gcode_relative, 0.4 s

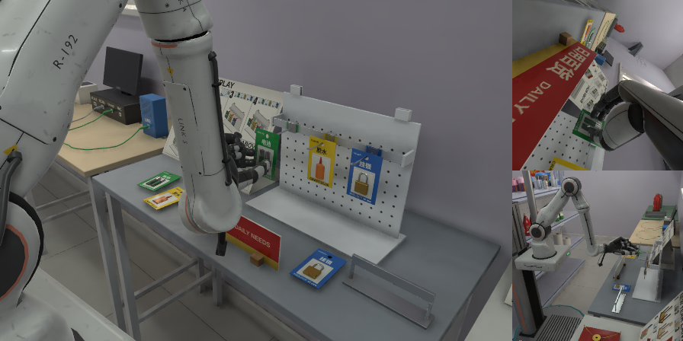R 673 125 167, 99 -12 -12, 13 99 7, 25, tips 19 44 177, 33 88 178, 9 93 178, -14 60 80, -31 59 72. Base. Camera -4 -363 542, 73 53 -43, 59 -81 1

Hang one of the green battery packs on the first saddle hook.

G91 G1 X12.1 Y-2.2 Z-2.1 A0.0 B0.0 C0.0 S10.7
